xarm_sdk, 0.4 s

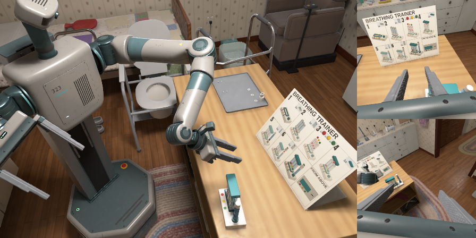R 485 -263 1251, 74 27 -62, 12 -95 -28, 128. L 727 215 987, 53 57 -62, 74 -67 1, 48. Base. Camera 975 -360 1780, -48 53 -70, 79 61 -7
right.set_servo_cartesian([484.9, -263.5, 1250.6, -155.7, -47.2, -11.4])
right.set_gripper_position(850)
left.set_servo_cartesian([726.8, 215.4, 986.7, 179.0, -51.5, 48.4])
left.set_gripper_position(316)
base.move(0.0, 0.0, 0.0)

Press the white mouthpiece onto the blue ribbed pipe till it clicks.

right.set_servo_cartesian([484.8, -263.5, 1250.5, -155.7, -47.2, -11.4])
left.set_servo_cartesian([697.4, 328.0, 961.7, 178.9, -49.2, 53.4])
base.move(-0.1, -0.1, 0.0)
